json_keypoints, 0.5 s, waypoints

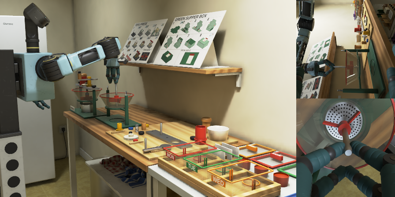R 485 -33 247, -3 -2 -100, -76 -65 3, 2, tips 18 -7 130, 19 12 131, -19 4 130, -19 -5 130. L 164 237 155, 21 -98 3, 3 -3 -100, 112, tips 19 66 131, 19 -66 131, -19 -66 131, -19 66 131. Base. Camera -420 -1678 448, 57 81 -16, 82 -57 -1
{"right": {"points": [488.0, -30.6, 366.6, 493.5, -26.0, 246.3, 476.5, -40.4, 247.1], "thumb": [17.7, -6.7, 130.0], "index": [18.6, 11.8, 131.1], "middle": [-18.6, 4.2, 129.6], "ring": [-18.6, -4.8, 129.6]}, "left": {"points": [138.8, 353.9, 150.5, 166.3, 234.8, 88.8, 162.2, 238.5, 220.4], "thumb": [18.6, 66.1, 131.0], "index": [18.6, -66.1, 131.1], "middle": [-18.6, -66.1, 131.1], "ring": [-18.6, 66.1, 131.0]}, "base": [0.0, 0.0, 0.000]}

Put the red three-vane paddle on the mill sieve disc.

{"right": {"points": [491.6, -29.9, 363.1, 493.9, -27.2, 242.8, 479.0, -40.5, 243.8], "thumb": [17.9, 22.3, 111.0], "index": [18.6, -33.2, 92.1], "middle": [-18.6, -34.2, 93.1], "ring": [-18.6, 33.7, 94.0]}, "left": {"points": [138.8, 353.6, 150.9, 166.2, 234.7, 88.9, 162.1, 238.0, 220.5]}}
